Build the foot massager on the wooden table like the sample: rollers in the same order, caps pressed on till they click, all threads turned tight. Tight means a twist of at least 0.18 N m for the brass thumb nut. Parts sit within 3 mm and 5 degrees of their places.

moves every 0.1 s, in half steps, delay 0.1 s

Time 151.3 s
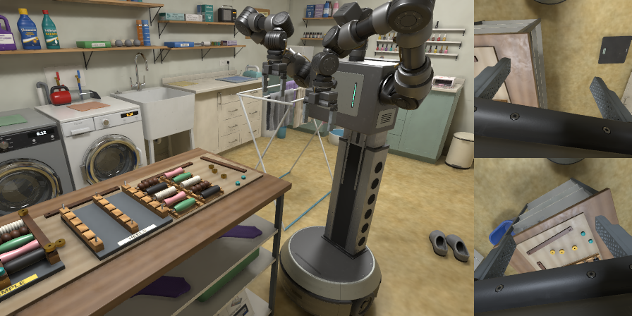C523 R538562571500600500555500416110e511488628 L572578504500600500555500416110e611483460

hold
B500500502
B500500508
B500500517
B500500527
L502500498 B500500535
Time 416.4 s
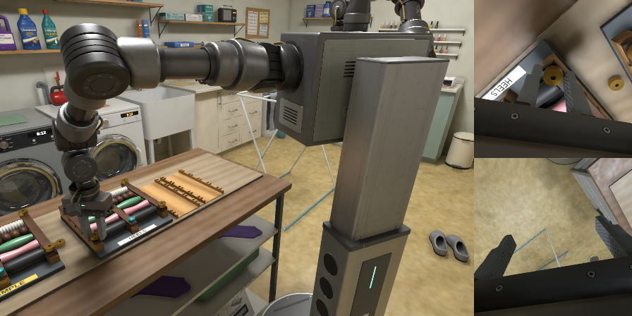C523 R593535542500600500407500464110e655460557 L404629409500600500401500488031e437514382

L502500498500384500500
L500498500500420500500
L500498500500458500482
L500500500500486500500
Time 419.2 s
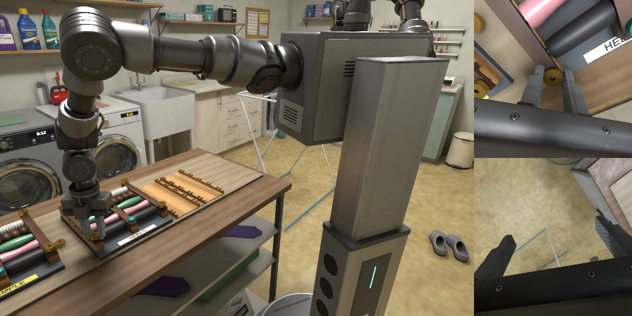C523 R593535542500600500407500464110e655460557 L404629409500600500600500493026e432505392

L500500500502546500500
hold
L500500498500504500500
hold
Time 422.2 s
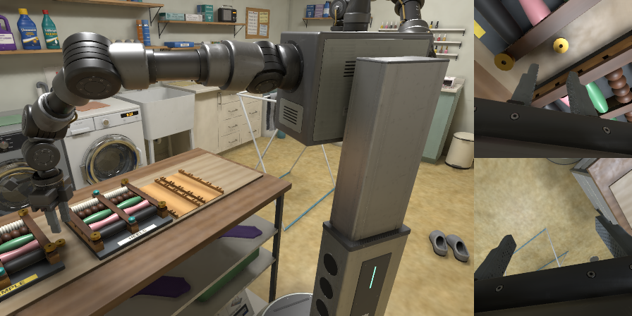C523 R593535542500600500407500464110e655460557 L377624414500600500482500598040e427517401

L469506507500416500500
L480504504500444500500
hold
hold
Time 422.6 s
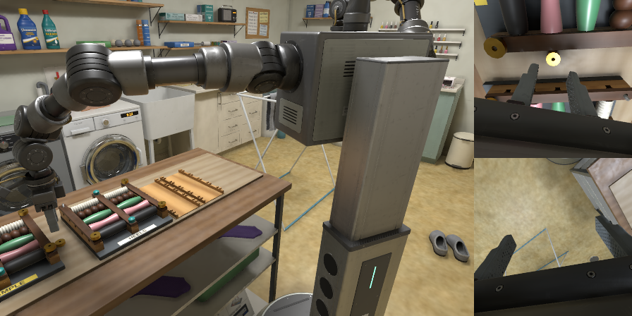C523 R593535542500600500407500464110e655460557 L373625415500600501445500583040e425521404

hold
hold
L500508502498504500500
L501520504498508500500
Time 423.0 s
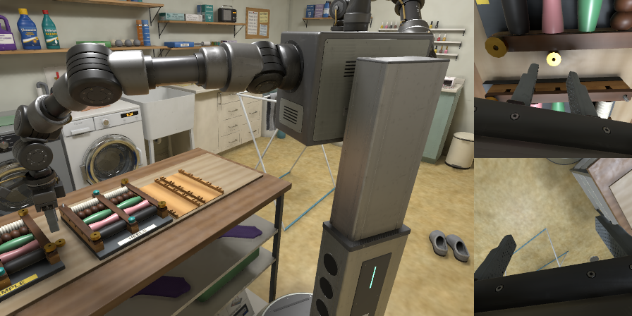C523 R593535542500600500407500464110e655460557 L373625415500600500446500584040e425521404

L501540504
L500556502
L500568500
L500564500
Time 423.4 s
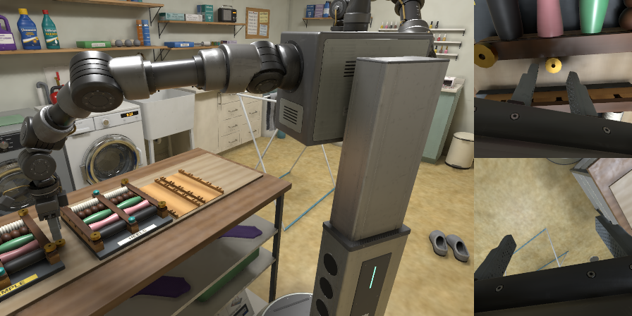C523 R593535542500600500407500464110e655460557 L373635416500600500448500585040e424527409

L500544500
L500522500
hold
hold
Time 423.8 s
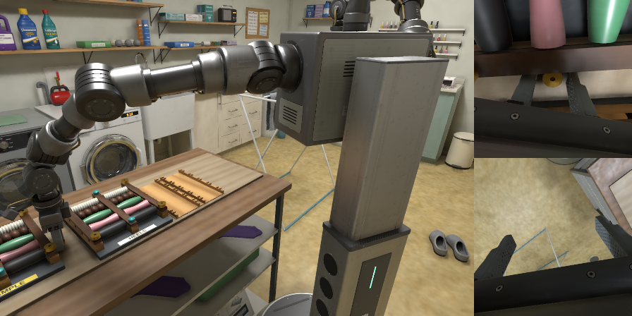C523 R593535542500600500407500464110e655460557 L373641416500600500448500585040e423531412

hold
L500500502502500500460
hold
L500502500500500500500
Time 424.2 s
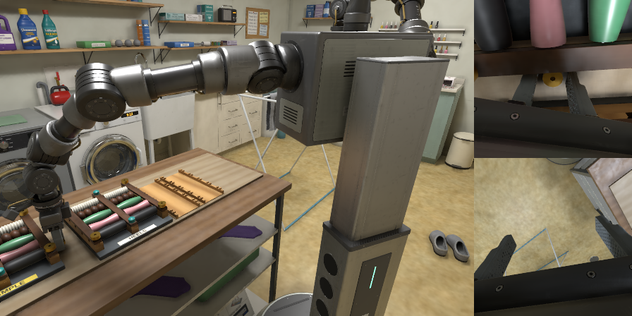C523 R593535542500600500407500464110e655460557 L373641416500600500448500585025e423531412

hold
hold
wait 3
L502486500
L502468500500496500500
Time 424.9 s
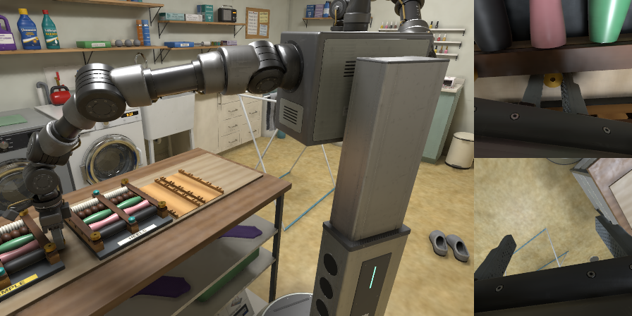C523 R593535542500600500407500464110e655460557 L373641416500600500448500585024e423531412

L500448500500474500500
L500440500500448500500
L497440507500424500500
L496450511500412500500
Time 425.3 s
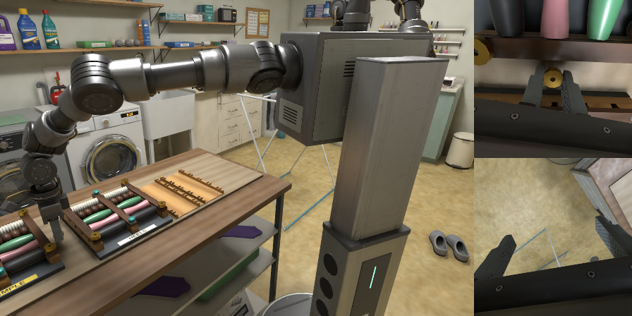C523 R593535542500600500407500464110e655460557 L373631416500600500430500571024e424524407

L490460522500404500500
L486468531500404500500
L486474540500404498500
L484478542500404498500
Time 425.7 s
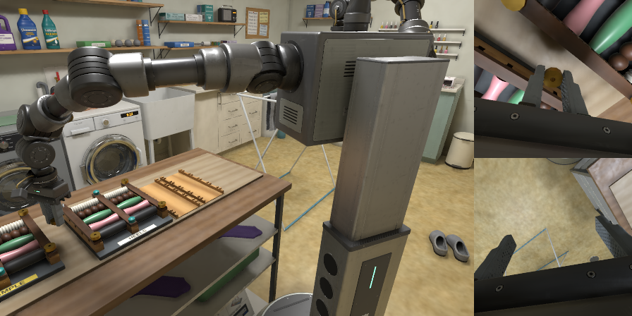C523 R593535542500600500407500464110e655460557 L371623421499600500401499514024e424523408

L483484544500402500500
L483488544500402500500
L483490544500404500500
L481490547500404500500
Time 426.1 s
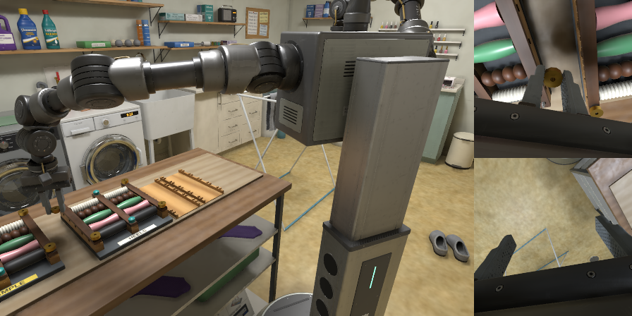C523 R593535542500600500407500464110e655460557 L367620430500600500414500449024e422528416

L481492547500402500500
L481492547500402500500
L483494546500404500500e492512571
L483494546500406500500e496504577
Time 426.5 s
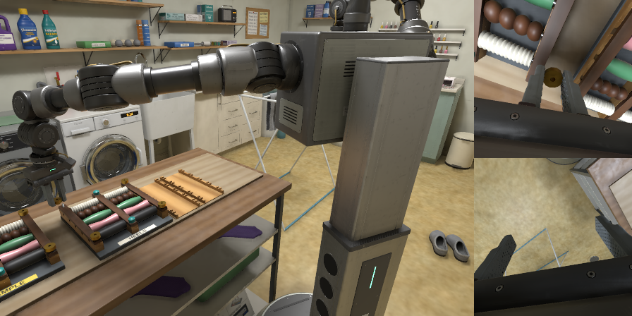C523 R593535542500600500407500464110e655460557 L364619439500600500465500406024e420532429

L483492544500408500500e500504586
L483492538500418500500
L489494525498448500500
hold
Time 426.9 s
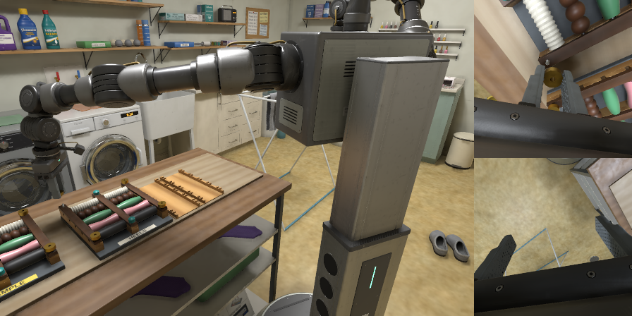C523 R593535542500600500407500464110e655460557 L360618447500600501523501403024e420534446

hold
hold
hold
hold
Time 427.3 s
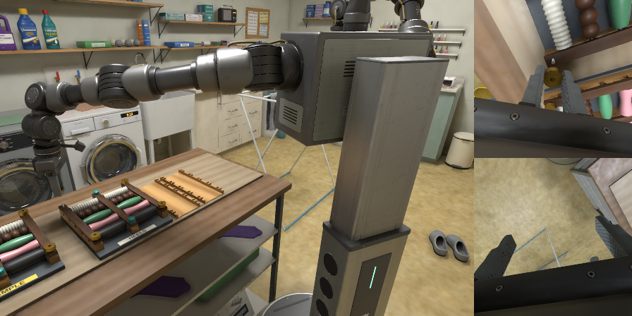C523 R593535542500600500407500464110e655460557 L360617447500600500527500404024e420534447

L502514502e500502488
L502526502e501506484
L502536500e503516493
L500538498502500502500e504528507
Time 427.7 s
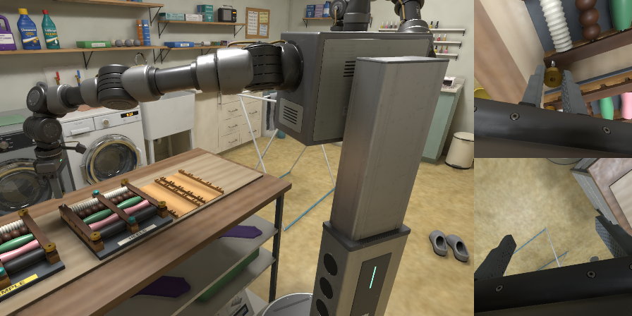C523 R593535542500600500407500464110e655460557 L360621448500600500527499404024e420535445

L500530500e506526509
L500518502e504516507
L500510502e503508504
L500510500e503508504
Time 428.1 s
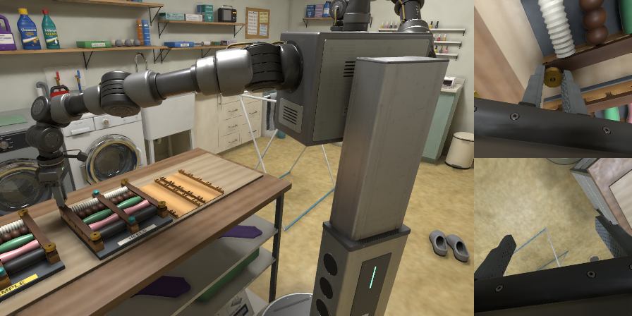C523 R593535542500600500407500464110e655460557 L360626448500600501527501404024e421539446

hold
hold
hold
hold
